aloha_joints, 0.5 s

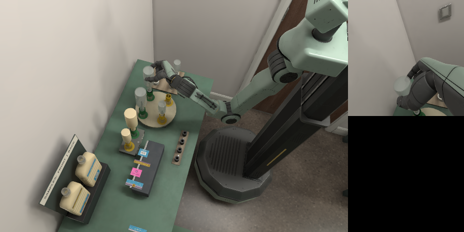R joints -17 13 126 -49 -92 100, 646 -3 261, 82 3 -58, 4 -100 1, 32, tips 19 21 149, 20 89 150, 8 54 76, -14 51 67. Torso joints 574. Base. Camera 375 775 1361, 7 -46 -88, -97 -25 5
[-0.302, 0.231, 2.206, -0.856, -1.613, 1.745, 0.27, 0.019, 0.021, 0.149, 0.020, 0.089, 0.150, 0.008, 0.054, 0.076, -0.014, 0.051, 0.067, 0.574, 0.000, 0.000, 0.000]

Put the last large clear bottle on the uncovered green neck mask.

[-0.302, 0.202, 2.183, -0.852, -1.585, 1.781, 0.14, 0.021, 0.041, 0.145, 0.023, 0.068, 0.146, 0.008, 0.054, 0.076, -0.014, 0.051, 0.067, 0.574, 0.000, 0.000, 0.000]
